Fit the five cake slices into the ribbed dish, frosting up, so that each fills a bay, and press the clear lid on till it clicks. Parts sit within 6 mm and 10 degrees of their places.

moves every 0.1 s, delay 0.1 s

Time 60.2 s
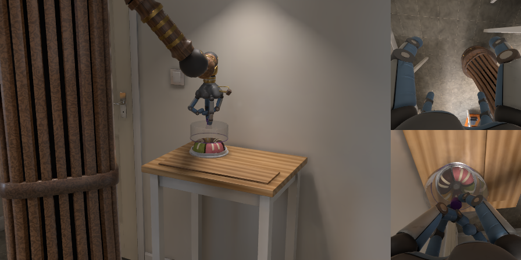C514 R515626793500600500401500484000t500526640i522500684m500534625r479500683e497547689 L330600774500600499593500536195t500610679i610500679m500390679r390500679e379537682

hold
R499502498
R499507498
R499515498499500500500
R499521498
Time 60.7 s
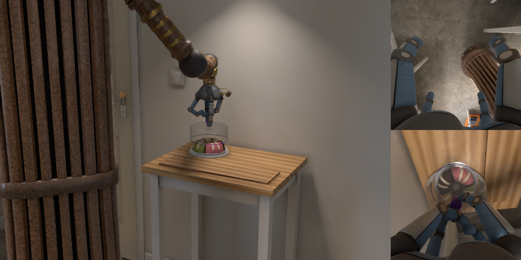C514 R514628793500600500401500484000t500526640i522500684m500535625r479500683e497547689 L330600774500600499593500536195t500610679i610500679m500390679r390500679e379537682

R499522498e494504508
R500520498500500499500e493504507
R499516498
R499511498
R499505498
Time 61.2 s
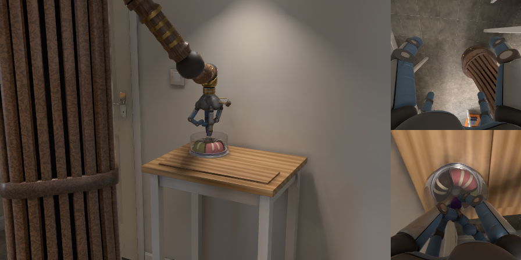C514 R514640792500600499401500484000t500526640i522500684m500534625r479500683e494549692 L330600774500600499593500536195t500610679i610500679m500390679r390500679e379537682

R500501498
hold
hold
hold
R499500499
R499501499
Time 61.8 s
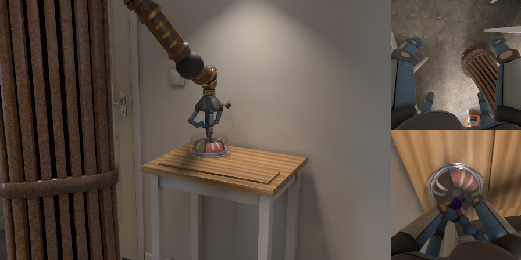C514 R515641792500600499401500484000t500527640i522500684m500535626r479500683e493549692 L330600774500600499593500536195t500610679i610500679m500390679r390500679e379537682

R499503498
R499506498
R499508498
R499510498t500508483
R499511499
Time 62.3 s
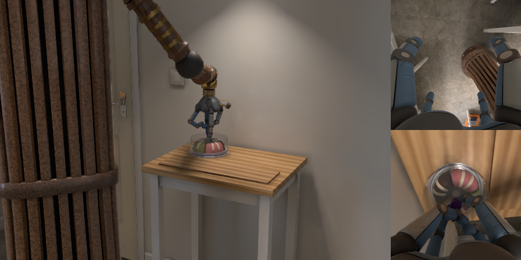C514 R515642792500600499401500484000t500526640i521500683m500534625r479500683e493549693 L330600774500600500593500536195t500610679i610500679m500390679r390500679e379537682

R499512499t500508482
hold
R498511498
hold
hold
R498506498
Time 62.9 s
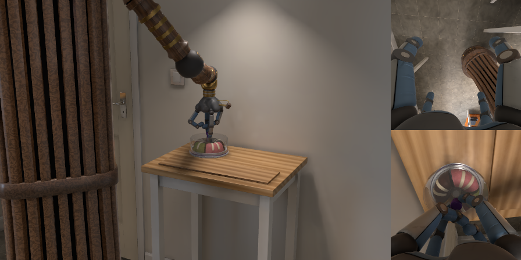C514 R515642793501600499401500484000t500527640i521501683m500535626r479501683e494548694 L330600774500600500593500536195t500610679i610500679m500390679r390500679e379537683

R498502498
R499499498
R499496498t500508483
Rt500508482
hold
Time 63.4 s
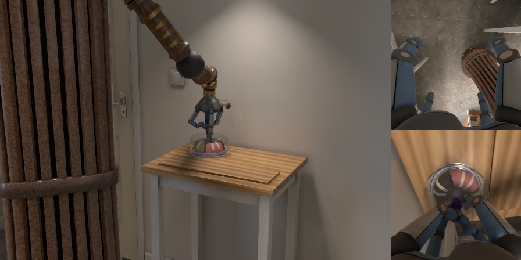C514 R515642793500600499401500484000t500527640i521501683m500535626r479500683e494549693 L330600774500600499593500536195t500610679i610500679m500390679r390500679e379537683

hold
R499497498
R499497498i508500500r492500500
hold
Ri508500500r492501500
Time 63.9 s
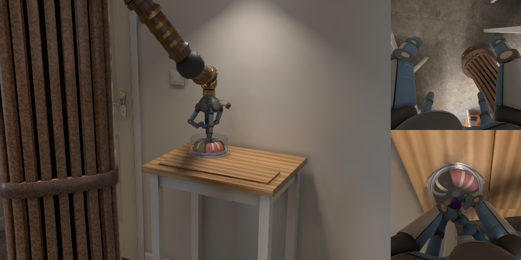C514 R514642792500600499401500484000t500526640i522500683m500535625r478500683e494549692 L330600774500600499593500536195t500610679i610500679m500390679r390500679e379537682

Rt500508483i508500500r492501500
Ri508500500r492500500
Ri508500499r492500499
Rt500508482i508500499r492500499
Ri508500499r492500499
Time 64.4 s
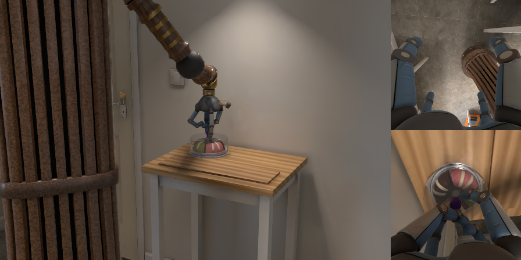C514 R514641792500600499401500484000t500527640i534500683m500535626r466500683e494549692 L330600774500600499593500536195t500610679i610500679m500390679r390500679e379537682

Ri508500499r492500499
Ri505500498r496500498
Ri501500498r499500498
Ri499500498
Rr500500499
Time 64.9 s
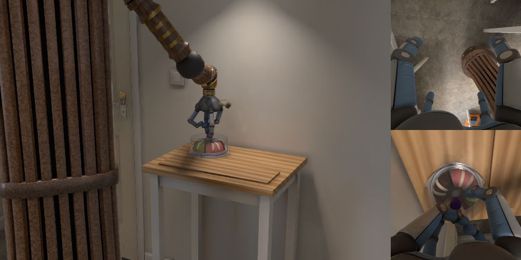C514 R514641792500600499401500484000t500527640i543500680m500536626r458500680e494549692 L330600774500600499593500536195t500610679i610500679m500390679r390500679e379537682

R499498499t500508483i500500499
R499492498
R500482498t500508482
R501468494e505498494
R502457487e504500487
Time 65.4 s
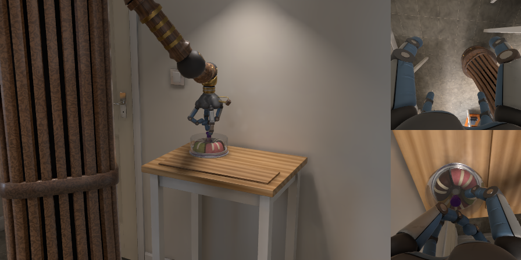C514 R515636792500600499401500484000t500527640i542500679m500535626r458500679e495548691 L330600774500600499593500536195t500610679i610500679m500390679r390500679e379537682

R506460470e498505474
R510469454e494507462
R512475446500500501500t500508484e493506457
R514477444t500508483e494502457
R512480449t500508482e495500463
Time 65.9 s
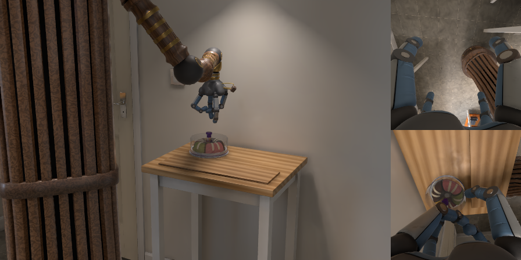C514 R520618772501600501401501484000t500527640i542500679m500535626r458500679e492551673 L330600774500600499593500536195t500610679i610500679m500390679r390500679e379537682

R508484459499500501500
R505490473
R502495485
R501498493
R500499497t500508484
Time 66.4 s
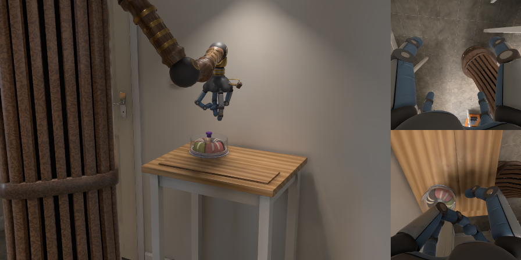C514 R523612757500600501401500484000t500527640i542500679m500536626r458500679e490551658 L330600774500600499593500536195t500610679i610500679m500390679r390500679e379537683

Rt500508483
Rt500508482
hold
hold
Rt500507482
hold
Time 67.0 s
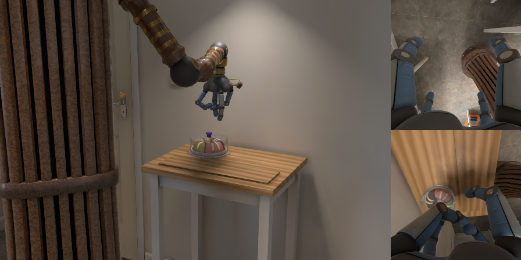C514 R524612756500600500401500484000t500527640i542500679m500536626r458500679e490551658 L330600774500600500593500536195t500610679i610500679m500390679r390500679e379537683

Rt500508484
Rt500508483
Rt500508482
hold
hold
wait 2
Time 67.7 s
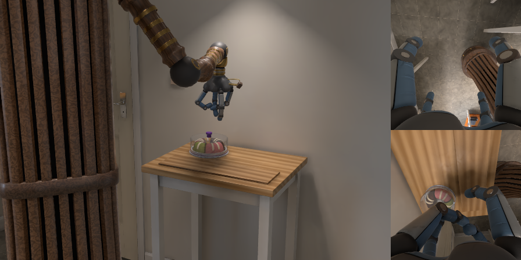C514 R524612756500600500401500484000t500527640i542500679m500535626r458500679e490551658 L330600774500600499593500536195t500610679i610500679m500390679r390500679e379537683

Rt500508484
Rt500508483
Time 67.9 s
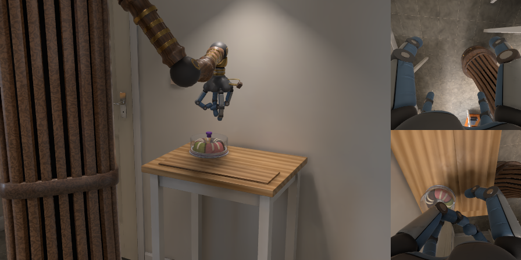C514 R524612756500600500401500484000t500527640i542500679m500536626r458500679e490551658 L330600774500600499593500536195t500610679i610500679m500390679r390500679e379537683

Rt500508482
hold
hold
hold
hold
Rt500508484
Rt500508483
Rt500508482
hold
hold
hold
hold
Rt500508484
Rt500508483
Rt500508482
hold
hold
hold
hold
Rt500508484
Rt500508483
Rt500508482
hold
hold
Rt500507482
hold
Rt500508484
Rt500508483
Rt500508482
hold
hold
hold
hold
Rt500508484
Rt500508483
Rt500508482
hold
hold
hold
hold
Rt500508484
Rt500508483
Rt500508482
hold
hold
hold
hold
Rt500508484
Rt500508483
Rt500508482
hold
hold
hold
hold
Rt500508484
Rt500508483
Rt500508482
hold
hold
hold
hold
Rt500508484
Rt500508483
Rt500508482
hold
hold
Rt500507482
hold
Rt500508484
Rt500508483
Rt500508482
hold
hold
hold
hold
Rt500508484
Rt500508483
Rt500508482
hold
hold
hold
hold
Rt500508484
Rt500508483
Rt500508482
hold
hold
hold
hold
Rt500508484
Rt500508483
Rt500508482
hold
hold
hold
hold
Rt500508484
Rt500508483
Rt500508482
hold
hold
hold
hold
Rt500508484
Rt500508483
Rt500508482
hold
hold
hold
hold
Rt500508484
Rt500508483
Rt500508482
hold
hold
Rt500507482
hold
Rt500508484
Rt500508483
Rt500508482
hold
hold
hold
hold
Rt500508484
Rt500508483
Rt500508482
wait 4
Rt500508484
Rt500508483
Rt500508482
done
